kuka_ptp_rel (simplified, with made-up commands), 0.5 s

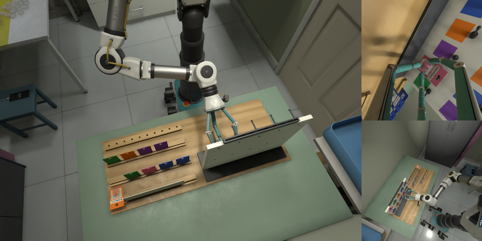R joints 39 28 -90 107 -18 -71 87, 583 30 80, 82 15 -56, 55 10 83, 32, tips 0 -9 200, 27 16 200, -24 14 200. Torso joints 455. Base. Camera 851 -149 889, -44 3 -90, 13 99 -4

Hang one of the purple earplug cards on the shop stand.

GRIP(38.6)
SET_index({index_x 3.4, index_y 1.1, index_z -0.1})
SET_middle({middle_x -4.2, middle_y 2.1, middle_z 0.0})
